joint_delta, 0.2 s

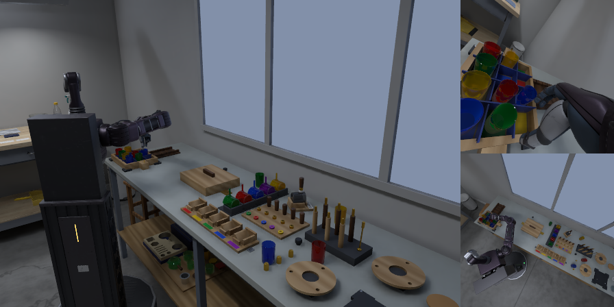R joints 93 36 -105 83 61 -54 60, 631 -148 124, 0 0 -100, 100 1 0, 58, tips 12 4 105, 20 75 105, 5 75 106, -8 34 56, -18 33 50. Torso joints 641. Base. Camera -1444 -608 732, 95 -4 -31, -5 -100 -2

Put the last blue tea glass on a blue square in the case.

R523607494570562547356499t500500500i500500500m500500500r500500500l500500500 B500500500
